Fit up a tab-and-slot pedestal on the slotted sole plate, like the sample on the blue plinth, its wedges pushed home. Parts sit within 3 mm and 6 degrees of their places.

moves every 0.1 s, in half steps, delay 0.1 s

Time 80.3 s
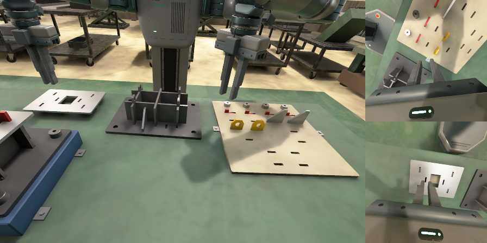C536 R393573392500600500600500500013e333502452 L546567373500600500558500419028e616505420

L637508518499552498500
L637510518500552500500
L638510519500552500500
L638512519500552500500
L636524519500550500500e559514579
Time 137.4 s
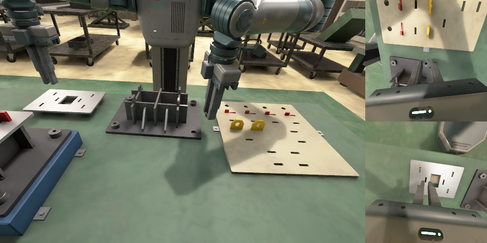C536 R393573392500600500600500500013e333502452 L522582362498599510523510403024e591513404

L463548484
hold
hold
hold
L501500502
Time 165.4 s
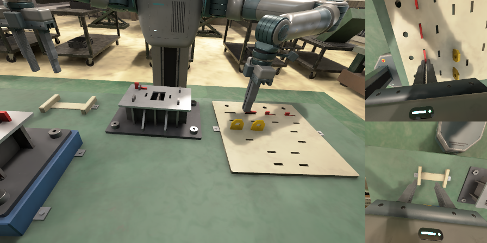C536 R394563392500600500600500497060e333498452 L566586390500600500501500400005e634512439

L417388488
L393402483500498500500e431448420
L373422481500498500500e412450408
L362440478
L355454477500496500500
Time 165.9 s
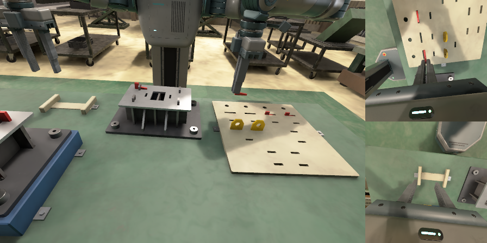C536 R394563392500600500600500497060e333498452 L546568386500600500502500400005e621503425

L351466478
L348472477
L348478477498496501500
L348480477e365484426
L348480477498496501500e361478435
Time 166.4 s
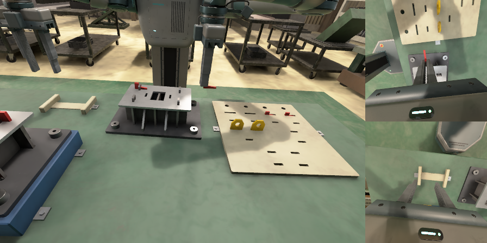C536 R394563392500600500600500497060e333498452 L516563381501600500504500400005e597499408

L348480477
L348480477
L349482474498496501500
L350484476
L350488476499496503500e349494474
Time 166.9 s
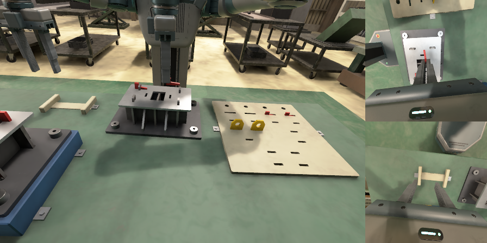C536 R394563392500600500600500497060e333498452 L487559376501600500507500400005e568495398

L350492476e349496483
L355500477498498501500
L368510479498498501500
L400530486
L435548491
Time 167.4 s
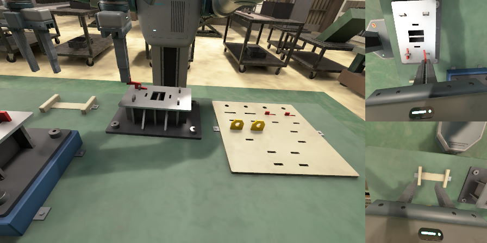C536 R393563392500600500600500497060e334497452 L459560372501600501508501400005e540496396

L469560495497498502500
L489560497
L498544501
hold
hold
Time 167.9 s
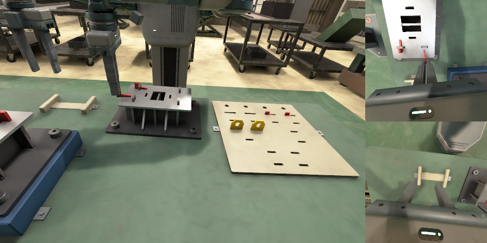C536 R394563392500600500600500497060e334497452 L455570371500600500509500400005e537502396

hold
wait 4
L505498501
hold
hold
hold
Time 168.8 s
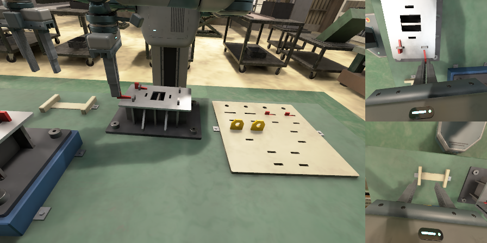C536 R394563392500600500600500497060e333497452 L455571371500600499509499400005e537502396

hold
L504500502
L508502502
L511504503
L513502502
L509500499
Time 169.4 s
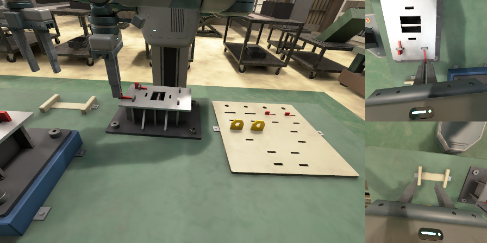C536 R394563392500600500600500497060e333497452 L456571371500600499509499400005e538503396

L508498498e500498500
L507498496e496494500
L507498496502502499500e494496501
L507498500502508499500
L507498505500514500500
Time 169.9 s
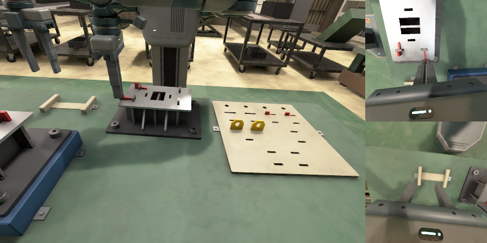C536 R393563392500600500600500497060e333498452 L457571371500600500508500400005e538502396

L511498507500518500500
L515498510500520500500
L514500508499516498500
L513500506499510498500
hold
